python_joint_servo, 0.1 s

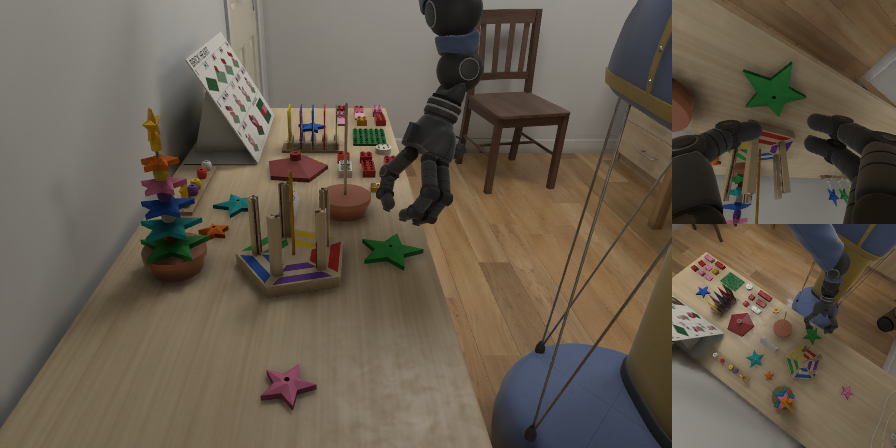R joints 101 8 -124 122 -43 -33 76, 596 165 827, 34 33 -88, -50 86 13, 53, tips 0 -38 162, 15 37 163, -15 37 163. Torso joints 700. Camera 651 960 1245, 6 -87 -49, -100 -7 0
arm.servo_j([1.755, 0.133, -2.161, 2.125, -0.749, -0.571, 1.318])
arm.gripper.move(0.053)
arm.move_thumb(0.000, -0.038, 0.162)
arm.move_index(0.015, 0.037, 0.163)
arm.move_middle(-0.015, 0.037, 0.163)
torso.move(0.700)

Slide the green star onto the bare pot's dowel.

arm.servo_j([1.735, 0.154, -2.185, 2.119, -0.701, -0.597, 1.261])
